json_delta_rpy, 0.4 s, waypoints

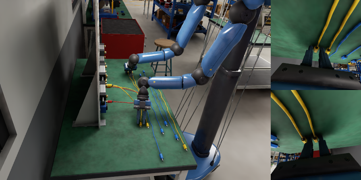R 508 -353 18, 7 -64 -76, 99 12 0, 21. L 512 264 19, 13 63 -77, -98 21 0, 22. Base. Camera 729 1107 783, -17 -83 -54, -99 15 7

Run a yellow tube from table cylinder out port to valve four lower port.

{"right": {"position": {"x": -0.4, "y": -0.4, "z": -0.5}, "rotation": {"roll": 0.1, "pitch": 0.1, "yaw": -0.5}, "grip": 0.00}, "left": {"position": {"x": -0.9, "y": -1.0, "z": 0.2}, "rotation": {"roll": 0.3, "pitch": -0.3, "yaw": -0.2}, "grip": 0.00}, "base": {"forward": -0.1, "left": 0.0, "turn_left": 0.0}}
